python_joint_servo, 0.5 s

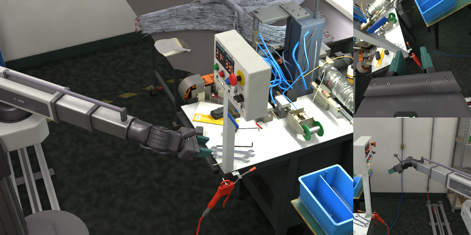R joints 50 122 122 52 -54 -48, 623 -499 1081, 87 -4 -50, -19 -95 -25, 38. Torso joints 702. Camera 94 -1711 2329, 26 72 -64, 93 -36 -4
arm.servo_j([0.870, 0.122, 0.122, 0.905, -0.944, -0.841])
arm.gripper.move(0.038)
torso.move(0.702)

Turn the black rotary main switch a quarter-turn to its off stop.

arm.servo_j([0.853, 0.127, 0.127, 1.096, -0.883, -0.570])
